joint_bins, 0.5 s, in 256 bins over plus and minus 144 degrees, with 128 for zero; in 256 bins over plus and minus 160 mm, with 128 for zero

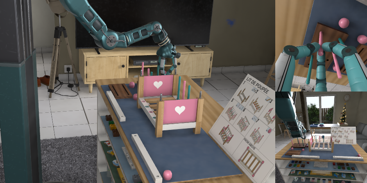R joints -37 33 69 -20 -68 -149, 535 298 131, 0 0 -100, -99 -13 0, 5, tips 0 -12 151, 9 5 151, -9 5 151. Torso joints 745. Base. Camera 466 -1671 795, -3 93 -36, 100 5 4

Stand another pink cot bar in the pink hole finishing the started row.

128 129 132 129 124 126 0 128 128 128 128 128 128 128 128 128 128 128 128 128
